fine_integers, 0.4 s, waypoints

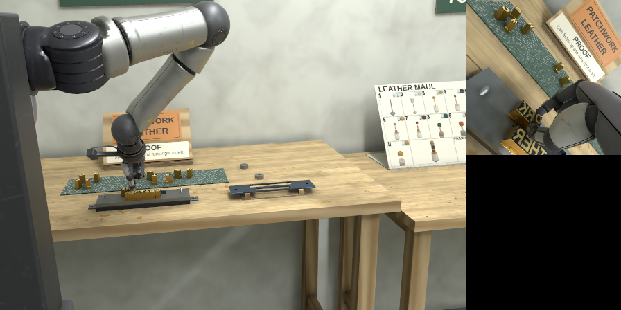R 380 -201 36, 2 0 -100, 100 -3 2, 6, tips 12 29 103, 12 58 106, 6 38 53, -8 36 47. Base. Camera -750 -312 435, 95 -12 -28, -14 -99 -3
38006,-20089,3607,22460,21795,221,624,1234,2901,10322,1239,5795,10649,580,3776,5305,-819,3567,4742,0,0,0

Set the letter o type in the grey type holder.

37908,-20095,5157,22454,21786,233,666,1331,2901,10327,1240,5802,10648,578,3778,5296,-814,3490,4804,3,-2,0
